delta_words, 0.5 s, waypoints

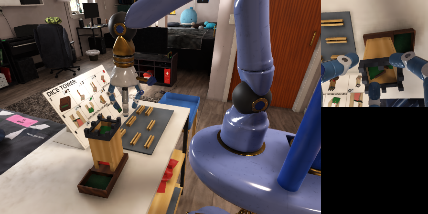R -118 312 553, -7 100 3, -77 -3 -64, 48, tips 0 -33 147, 27 16 146, -27 16 147. Base. Camera 594, 0 49 87, 100 0 0

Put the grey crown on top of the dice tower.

R right 45 up 21 near 2 tipaway 0 open 65t500466500i530518500m470518500
